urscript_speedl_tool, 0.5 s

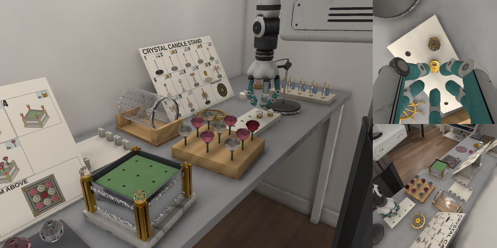R 255 346 950, 0 100 0, -59 0 -81, 34, tips 0 -25 147, 24 -8 147, 15 20 146, -14 20 146, -24 -8 147. Base. Camera 431, -1 41 91, 100 3 0

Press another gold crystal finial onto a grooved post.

speedl(in_tool([0.001, -0.002, 0.047, 0.00, 0.00, 0.00]), a=5)
rq_move(200)
set_thumb([0.000, 0.000, 0.000])
set_index([0.000, 0.000, 0.000])
set_middle([0.000, 0.000, 0.000])
set_ring([0.000, 0.000, 0.000])
set_little([0.000, 0.000, 0.000])
set_base([0.000, 0.000, 0.000])
